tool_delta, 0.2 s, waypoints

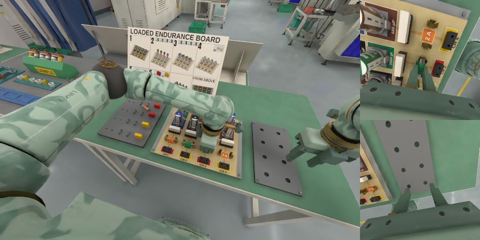R 373 392 170, 0 100 0, 95 0 -30, 49. L 101 466 256, 0 100 0, -30 0 -96, 13. Base. Head 17 50. Camera 495, 0 76 65, 100 0 0

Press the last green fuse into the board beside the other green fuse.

R500500500 L500500512500500500487 B500500500
